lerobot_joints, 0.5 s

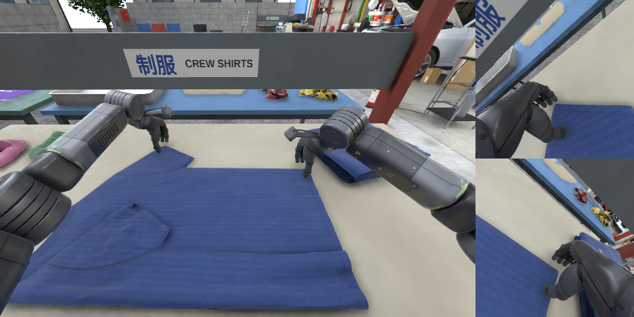R joints 91 39 -64 88 -127 80 -137, 666 -208 834, 0 0 -100, 100 0 0, 55, tips 15 12 125, 21 82 126, 4 82 125, -12 82 122, -27 84 109. L joints 99 24 -64 39 60 -64 13, 790 284 835, 1 0 -100, -100 -1 -1, 55, tips 15 -12 124, 21 -82 126, 4 -82 125, -12 -83 122, -27 -84 109. Torso joints 136. Base. Head 0 24. Camera 212 0 1219, 79 0 -62, 0 -100 0
{"right_j1.pos": 90.9, "right_j2.pos": 38.9, "right_j3.pos": -64.4, "right_j4.pos": 88.0, "right_j5.pos": -126.8, "right_j6.pos": 79.9, "right_j7.pos": -136.5, "right_grip.pos": 57, "right_thumb_x.pos": 14.9, "right_thumb_y.pos": 11.8, "right_thumb_z.pos": 124.5, "right_index_x.pos": 21.4, "right_index_y.pos": 81.9, "right_index_z.pos": 125.7, "right_middle_x.pos": 4.2, "right_middle_y.pos": 81.9, "right_middle_z.pos": 125.2, "right_ring_x.pos": -12.4, "right_ring_y.pos": 82.2, "right_ring_z.pos": 121.5, "right_little_x.pos": -27.4, "right_little_y.pos": 84.2, "right_little_z.pos": 109.1, "left_j1.pos": 98.7, "left_j2.pos": 24.1, "left_j3.pos": -64.0, "left_j4.pos": 39.2, "left_j5.pos": 59.9, "left_j6.pos": -64.2, "left_j7.pos": 13.2, "left_grip.pos": 58, "left_thumb_x.pos": 15.3, "left_thumb_y.pos": -11.8, "left_thumb_z.pos": 124.1, "left_index_x.pos": 20.9, "left_index_y.pos": -82.1, "left_index_z.pos": 125.5, "left_middle_x.pos": 4.0, "left_middle_y.pos": -82.1, "left_middle_z.pos": 125.1, "left_ring_x.pos": -12.2, "left_ring_y.pos": -82.8, "left_ring_z.pos": 121.6, "left_little_x.pos": -27.4, "left_little_y.pos": -84.2, "left_little_z.pos": 109.1, "t1.pos": 135.6, "forward.pos": 0.0, "left.pos": 0.0, "turn_left.pos": 0.0, "pan.pos": 0.0, "tilt.pos": 24.0}

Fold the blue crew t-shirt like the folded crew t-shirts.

{"right_j1.pos": 88.7, "right_j2.pos": 39.4, "right_j3.pos": -65.2, "right_j4.pos": 88.7, "right_j5.pos": -128.0, "right_j6.pos": 77.7, "right_j7.pos": -135.9, "right_grip.pos": 57, "right_thumb_x.pos": 15.0, "right_thumb_y.pos": 11.0, "right_thumb_z.pos": 124.3, "right_index_x.pos": 21.1, "right_index_y.pos": 82.4, "right_index_z.pos": 125.6, "right_middle_x.pos": 4.1, "right_middle_y.pos": 81.9, "right_middle_z.pos": 125.1, "right_ring_x.pos": -12.2, "right_ring_y.pos": 81.9, "right_ring_z.pos": 121.5, "right_little_x.pos": -27.2, "right_little_y.pos": 84.6, "right_little_z.pos": 108.9, "left_j1.pos": 96.5, "left_j2.pos": 24.6, "left_j3.pos": -63.8, "left_j4.pos": 39.8, "left_j5.pos": 59.5, "left_j6.pos": -63.2, "left_j7.pos": 13.4, "left_grip.pos": 58, "left_thumb_x.pos": 15.4, "left_thumb_y.pos": -11.8, "left_thumb_z.pos": 124.1, "left_index_x.pos": 21.0, "left_index_y.pos": -82.3, "left_index_z.pos": 125.3, "left_middle_x.pos": 3.9, "left_middle_y.pos": -81.7, "left_middle_z.pos": 125.2, "left_ring_x.pos": -12.1, "left_ring_y.pos": -82.8, "left_ring_z.pos": 121.6, "left_little_x.pos": -27.2, "left_little_y.pos": -84.1, "left_little_z.pos": 108.9, "t1.pos": 135.5, "forward.pos": -0.1, "left.pos": 0.0, "turn_left.pos": 0.0, "pan.pos": 0.0, "tilt.pos": 24.0}
